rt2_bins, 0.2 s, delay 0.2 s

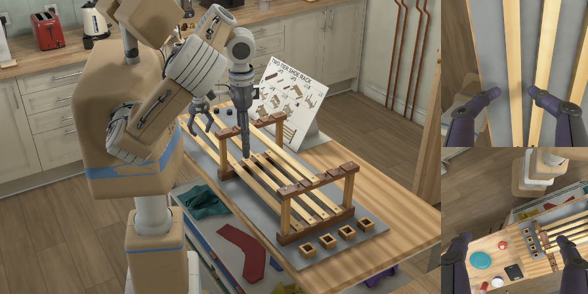R 284 -200 526, 0 0 -100, 0 100 0, 126, tips 0 -74 146, 0 74 147. L 171 603 85, 0 0 -100, 91 41 0, 40, tips 0 28 146, 0 -28 147. Base. Camera 194 -1260 1161, 3 85 -53, 100 -6 -5

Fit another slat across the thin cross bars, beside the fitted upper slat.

0 128 128 128 128 128 128 0 128 128 128 128 128 128 128 128 110 128 128 128 173 128 128 128 128 128 128 128 128 128
